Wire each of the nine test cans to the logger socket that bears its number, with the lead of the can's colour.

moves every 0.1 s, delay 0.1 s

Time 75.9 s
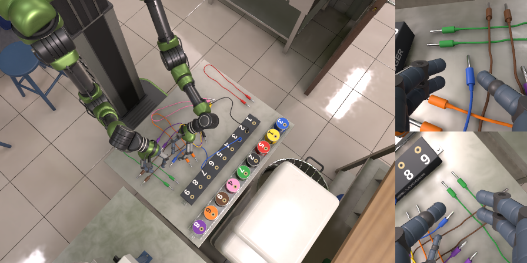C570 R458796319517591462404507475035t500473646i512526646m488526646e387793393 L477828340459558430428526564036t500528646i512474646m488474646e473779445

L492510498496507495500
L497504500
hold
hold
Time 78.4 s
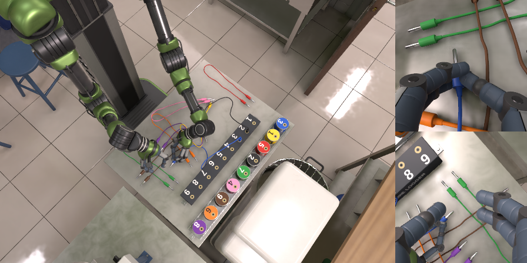C570 R458796319517591462404507475035t500473646i512526646m488526646e387793393 L474837338456560433438533571000t500506642i512501642m488486647e474774438

L500502502m500522490
hold
Lm500524489
hold
L501500502501500499500
L502496503
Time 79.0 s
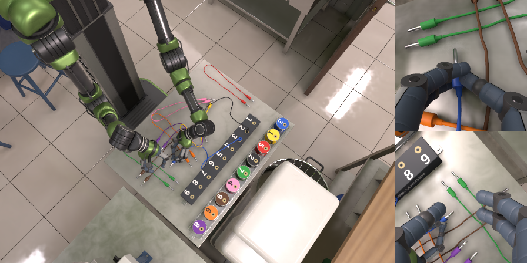C570 R458796319517591462404507475035t500473646i512526646m488526646e387793393 L474837338456560433438533571000t500507642i512501643m488486647e473775438

L506487504502502496500
L511476505502504493500t500486494i500507496m500523490
L521467509501506488500t500492497i500503498m500518492
L534464514500507483500t500496499i500499500m500514494
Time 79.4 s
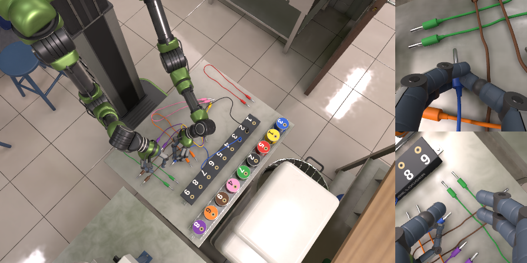C570 R458796319517591462404507475035t500473646i512526646m488526646e387793393 L475835339457562435440534572000t500507642i512501643m488486647e473775439

L546463518498507477500
L554463521495506472500t500492497i500502499m500516493
L558465523492506469500t500489495i500505498m500517493
L560465524491507467500t500487494i500506497m500519492
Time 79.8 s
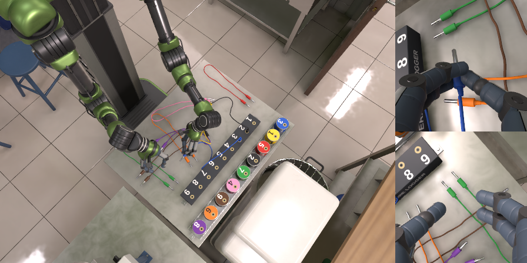C570 R458796319517591462404507475035t500473646i512526646m488526646e387793393 L490822344468571437456548576000t500508644i512500643m488486647e474777442

L561466524493509466500t500485492i500508496m500521490
L561466523497511465500t500483491i500509495m500523489
L561466523502513466500t500482490m500524488
L562466523507515467500i500509495
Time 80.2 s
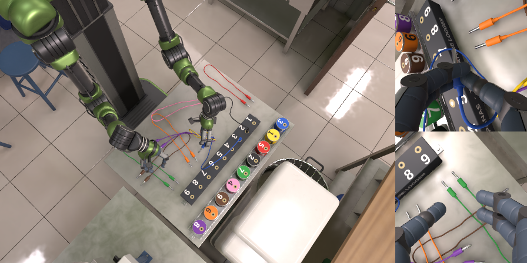C570 R458796319517591462404507475035t500473646i512526646m488526646e387793393 L508812351487572432482566573000t500508643i512501643m488486647e475780448

L563467523511515470500t500483491
L565469523516514473500
L566473522519511478500
L568479523523508483500
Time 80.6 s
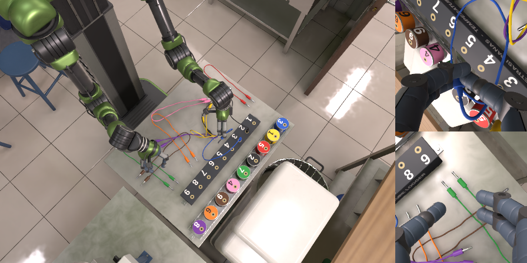C570 R458796319517591462404507475035t500473646i512526646m488526646e387793393 L533800359506580440523557579000t500507643i512502642m488486647e480777445

L570487524523506487500
L571495525521506488500
L572501526517507486500
L572504526513510482500
